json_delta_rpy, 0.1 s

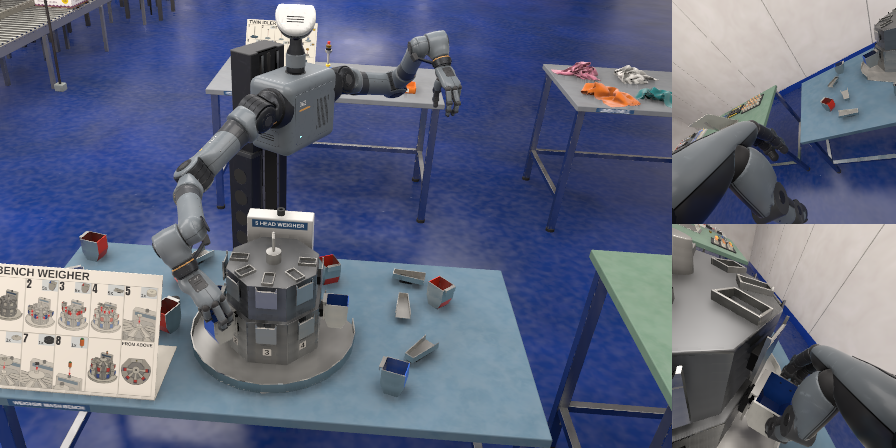R 371 -748 869, 6 19 -98, 97 -25 1, 47, tips 17 14 124, 26 77 125, 6 77 125, -14 43 56. L 469 281 1155, 1 1 -100, -86 51 0, 69, tips 17 -4 124, 27 -89 125, 6 -89 125, -13 -40 67. Base. Camera 1242 -1623 1865, -45 73 -51, 83 55 5

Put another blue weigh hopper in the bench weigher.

{"right": {"position": {"x": 0.6, "y": -0.7, "z": -5.1}, "grip": 0.33}}
